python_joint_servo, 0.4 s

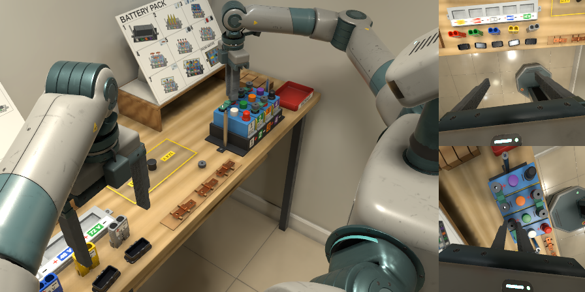R joints 100 56 -92 90 -85 96 -21, 634 -413 134, 0 0 -100, -83 56 0, 23. L joints 124 56 -92 120 -60 102 -113, 451 287 292, 0 0 -100, 0 -100 0, 128. Torso joints 619. Base. Camera 81 565 803, 41 -67 -62, -85 -53 0
right.servo_j([1.738, 0.970, -1.607, 1.567, -1.482, 1.673, -0.372])
right.gripper.move(0.023)
left.servo_j([2.166, 0.973, -1.612, 2.088, -1.051, 1.787, -1.975])
left.gripper.move(0.128)
torso.move(0.619)
base.move(0.000, 0.000, 0.000)

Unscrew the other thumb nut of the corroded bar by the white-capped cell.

right.servo_j([1.737, 0.970, -1.600, 1.564, -1.479, 1.678, -1.419])
right.gripper.move(0.000)
left.servo_j([2.169, 0.971, -1.610, 2.083, -1.047, 1.791, -1.976])
torso.move(0.616)
